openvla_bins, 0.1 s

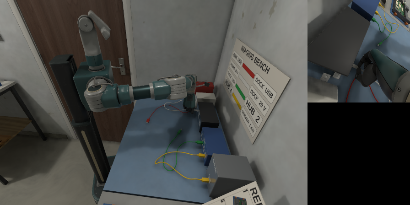R 259 58 1035, 17 64 75, -18 77 -61, 0, tips 16 38 107, 19 53 109, 6 45 63, -10 43 56, -22 42 51. Base. Camera 1509, -1 -81 -59

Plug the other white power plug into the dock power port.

119 129 131 128 126 129 0 128 128 128 128 128 128 128 128 128 128 128 128 128 128 128 128 128 128
